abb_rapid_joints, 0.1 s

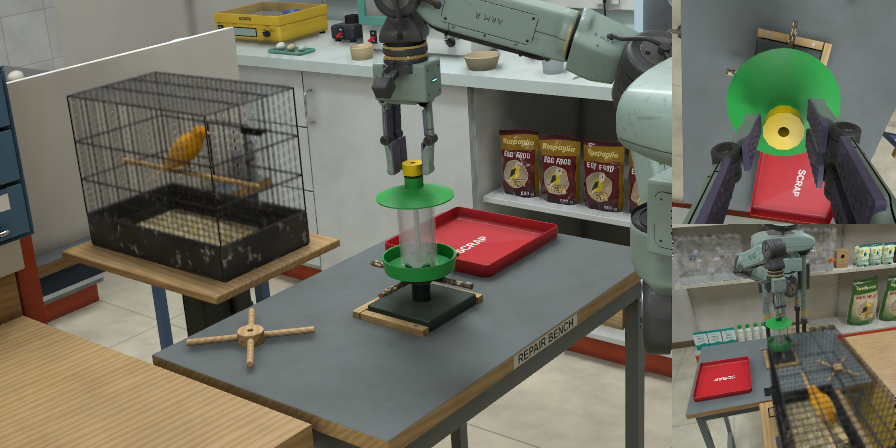R joints 59 120 -76 79 -62 107 -76, 729 -110 240, 0 0 -100, 97 25 0, 37. Torso joints 616. Base. Camera -331 1054 701, 69 -65 -33, -71 -70 -9
MoveAbsJ [58.5,120.3,-76.4,78.7,-61.6,107.1,-76.0], vmax, fine, tool0;
g_MoveTo 37.0;
Set_torso [615.5];
Set_base [0.0,0.0,0.0];

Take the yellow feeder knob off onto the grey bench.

MoveAbsJ [58.7,120.7,-77.0,78.7,-61.2,106.6,-48.3], vmax, fine, tool0;
Set_torso [616.4];
